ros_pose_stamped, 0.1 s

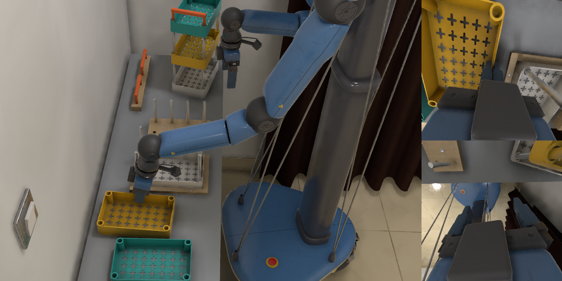R 230 -210 161, 0 0 -100, 0 -100 0, 94. L 564 183 24, 20 -5 -98, -22 -98 0, 6. Base. Camera 532 1216 1264, -12 -71 -70, -99 14 3
right_pose: {position: {x: 0.2300, y: -0.2102, z: 0.1609}, orientation: {x: 1.000, y: 0.000, z: 0.000, w: 0.000}}
right_gripper: {position: 0.0940}
left_pose: {position: {x: 0.5644, y: 0.1832, z: 0.0242}, orientation: {x: 0.988, y: -0.111, z: 0.103, w: 0.011}}
left_gripper: {position: 0.0061}
base: {forward: 0.0000, left: 0.0000, turn_left: 0.000}

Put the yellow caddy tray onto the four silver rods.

right_pose: {position: {x: 0.2299, y: -0.2102, z: 0.1612}, orientation: {x: 1.000, y: 0.000, z: 0.000, w: 0.000}}
left_pose: {position: {x: 0.5645, y: 0.1832, z: 0.0319}, orientation: {x: 0.988, y: -0.111, z: 0.103, w: 0.012}}
left_gripper: {position: 0.0000}
base: {forward: 0.0001, left: 0.0001, turn_left: 0.000}
